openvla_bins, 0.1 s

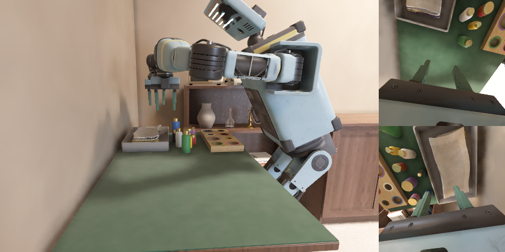R -166 -118 1221, 0 98 21, -100 2 -8, 56. L -96 -76 965, 0 98 21, 100 -2 9, 55. Base. Camera 338, 0 -98 -21

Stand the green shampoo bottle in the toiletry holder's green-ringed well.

128 128 128 128 128 128 130 128 128 128 128 128 128 128 126 130 128
